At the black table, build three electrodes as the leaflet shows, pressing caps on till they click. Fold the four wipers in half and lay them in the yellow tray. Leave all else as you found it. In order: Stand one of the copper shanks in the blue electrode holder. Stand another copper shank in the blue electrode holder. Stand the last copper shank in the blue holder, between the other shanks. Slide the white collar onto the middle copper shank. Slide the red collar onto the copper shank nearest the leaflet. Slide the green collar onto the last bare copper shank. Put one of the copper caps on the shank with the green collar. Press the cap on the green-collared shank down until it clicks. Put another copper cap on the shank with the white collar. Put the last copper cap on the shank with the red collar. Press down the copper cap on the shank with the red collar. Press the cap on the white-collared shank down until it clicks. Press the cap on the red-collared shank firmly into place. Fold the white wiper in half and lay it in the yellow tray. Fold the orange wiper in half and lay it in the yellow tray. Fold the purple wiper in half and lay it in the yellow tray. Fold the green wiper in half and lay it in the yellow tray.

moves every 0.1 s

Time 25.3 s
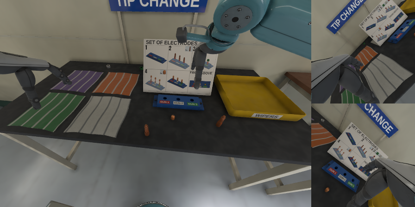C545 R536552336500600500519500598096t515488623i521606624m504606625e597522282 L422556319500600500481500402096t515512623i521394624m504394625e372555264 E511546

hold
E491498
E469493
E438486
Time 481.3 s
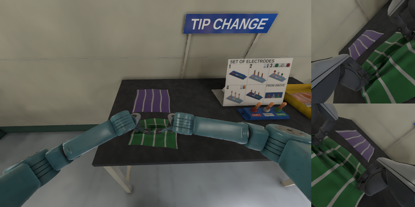C543 R522626337500600502501498600002t514535623i520547625m505556624e593575290 L478626338500600501499501400000t513460622i521455624m505441624e414591278 E500543

R500489500501500500500 L501489501501500500500
R500488500 L500488500
R500488500501500500500 L500488499501500500500
R500489500 L500489500
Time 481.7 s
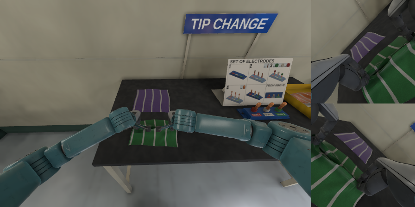C543 R522620337500600503501497600002t514535623i520547625m505556624e593572291 L478620338500600503499503400000t513460622i521455624m505441624e414590280 E500543

R500491500501500500500 L500491500501500500500
R500495500 L500495500
R500498500
hold
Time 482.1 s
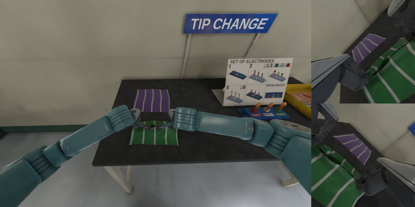C543 R522618337500600504501496600002t514535623i520547625m505556624e593572292 L478618338500600504499504400000t513460622i521455624m505441624e414590280 E500543

hold
R500504500 L500504500
R500508500 L500507500
R500509500499500500500 L500509500499500500500
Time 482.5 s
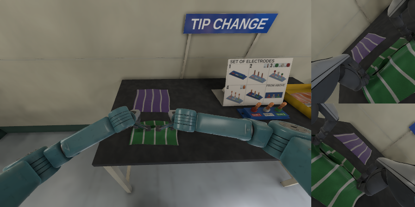C543 R522619337500600504501496600002t514535623i520547625m505556624e593572291 L478619338500600504499504400000t513460622i521455624m505441624e414590280 E500543

R500507500 L500507500
R500504500 L500504500
R500502500 L500502500
hold
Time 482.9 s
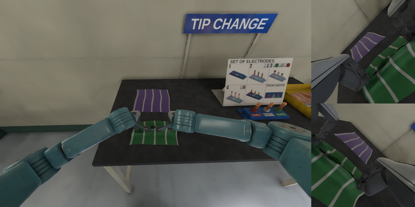C543 R522621337500600503501497600002t514535623i520547625m505556624e593573291 L478621338500600503499503400000t513460622i521455624m505441624e414591279 E500543

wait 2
Ri500491496
Rt502504498i501499499m500504500 Lt503499500i500499500m500497501
Rt501493501i501515502m500512501 Lt503511501i500484502m499490501
Rt501486501i500525501m500517501 Lt502519502i501476502m499485501
Rt500484502m500514501 Lt502519502i500476501
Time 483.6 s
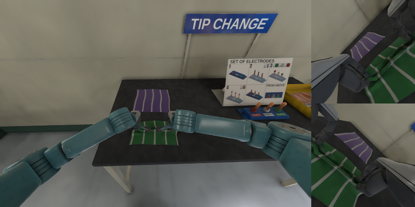C543 R522621337500600503501497600018t515530624i522559626m504566625e593573291 L478622338500600503499503400016t515469623i522443626m504433625e414591279 E500543

Ri500515499 Lt500512501i499483500
Rt500496500
hold
hold
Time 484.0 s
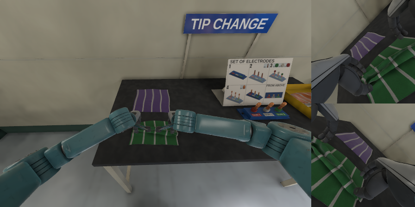C543 R522621337500600503501497600039t515520624i522574625m504574625e593573291 L478622338500600503499503400040t515481624i521426626m504426625e414591279 E500543

hold
Rt500499500
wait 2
R501499500 L499499500
R501498500 L499497500
R500495500 L499495500
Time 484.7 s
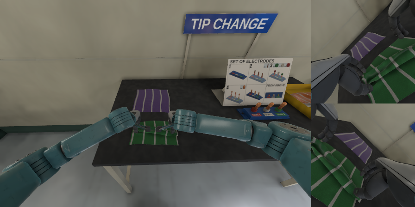C543 R522621337500600503501497600039t515520624i522574625m504574625e593573291 L478621338500600503499503400040t515481624i521426626m504426625e414590279 E500543

R500492500 L499493500
R500489501 L499489501
R500486502501500500500 L499486503501500500500
R499484504e499490505 L498484505e498491506
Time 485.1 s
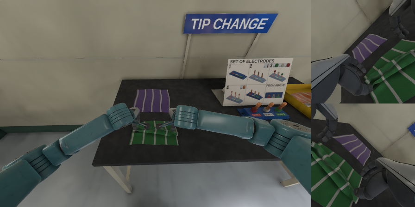C543 R522616338500600504501496600039t515519624i522574625m504574625e593571292 L477616339500600504499504400040t515481624i521426626m504426625e414589280 E500543

R498483506501500500500e498489506 L497483506501500500500e497490507
R497484509502500500500 L496484508502500500500
R497486510503500500500 L496486510503500500500
R497489511 L496489510
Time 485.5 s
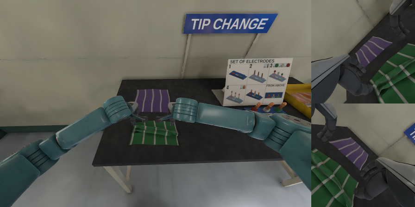C543 R521609342500600507501493600039t515519624i522574625m504574625e592568294 L476609342500600507499507400040t515481624i521426626m504426625e413586283 E500543

R497493509 L497493509
R498497505 L498497505
L500499502
hold
hold
